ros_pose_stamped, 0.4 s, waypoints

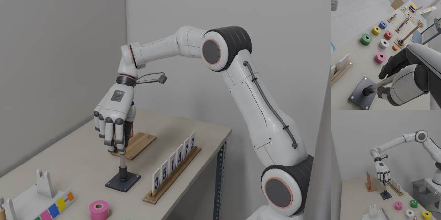R 625 43 139, 2 1 -100, -38 92 0, 19, tips 22 47 177, 34 87 178, 9 87 178, -14 57 94, -30 56 85. Base. Camera -256 761 771, 63 -66 -41, -72 -69 1
pose: {position: {x: 0.6248, y: 0.0427, z: 0.1392}, orientation: {x: -0.195, y: 0.981, z: 0.001, w: 0.011}}
gripper: {position: 0.0188}
thumb: {thumb_x: 0.0216, thumb_y: 0.0466, thumb_z: 0.1767}
index: {index_x: 0.0338, index_y: 0.0867, index_z: 0.1778}
middle: {middle_x: 0.0089, middle_y: 0.0866, middle_z: 0.1776}
ring: {ring_x: -0.0139, ring_y: 0.0568, ring_z: 0.0939}
little: {little_x: -0.0305, little_y: 0.0556, little_z: 0.0846}
base: {forward: 0.0000, left: 0.0000, turn_left: 0.000}

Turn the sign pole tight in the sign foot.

pose: {position: {x: 0.6244, y: 0.0430, z: 0.1383}, orientation: {x: -0.258, y: 0.966, z: 0.001, w: 0.000}}
gripper: {position: 0.0114}
thumb: {thumb_x: 0.0215, thumb_y: 0.0472, thumb_z: 0.1767}
index: {index_x: 0.0338, index_y: 0.0791, index_z: 0.1779}
middle: {middle_x: 0.0089, middle_y: 0.0800, middle_z: 0.1776}
ring: {ring_x: -0.0140, ring_y: 0.0567, ring_z: 0.0939}
little: {little_x: -0.0295, little_y: 0.0550, little_z: 0.0849}
base: {forward: -0.0002, left: -0.0004, turn_left: 0.000}
